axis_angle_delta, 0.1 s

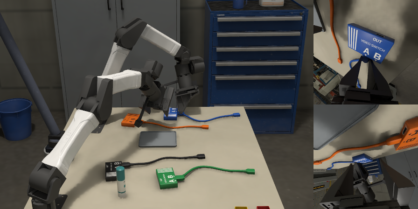R 312 293 51, 21 68 -70, -96 29 0, 75. L 397 391 19, 24 -41 -88, -2 90 -43, 20. Camera 502 -1209 756, -12 91 -40, 99 12 -2

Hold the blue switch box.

right position: 0.0 0.1 -0.1; rotation: 0.28 -0.24 -0.93 0.1
left position: -0.2 -0.7 0.0; rotation: -0.16 -0.18 -0.97 3.0; gripper: 1.0
